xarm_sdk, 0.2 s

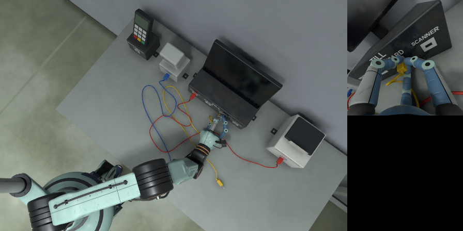R 636 -261 41, 98 9 -16, -11 -39 -92, 5, tips 0 -13 146, 5 2 143, -8 11 145. Base. Camera 375 -227 1199, 12 12 -99, 61 -79 -2
arm.set_servo_cartesian([636.2, -261.2, 41.0, -99.6, -21.8, -81.0])
arm.set_gripper_position(32)
arm.move_thumb(0.0, -13.2, 146.1)
arm.move_index(4.6, 2.5, 143.3)
arm.move_middle(-7.8, 11.0, 145.4)
base.move(0.0, 0.0, 0.0)

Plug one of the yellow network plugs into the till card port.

arm.set_servo_cartesian([637.9, -261.0, 40.0, -99.8, -21.9, -80.8])
arm.set_gripper_position(106)
arm.move_thumb(0.0, -18.2, 146.1)
arm.move_index(15.6, 9.5, 146.3)
arm.move_middle(-14.8, 11.0, 146.4)
base.move(-0.1, 0.0, 0.0)
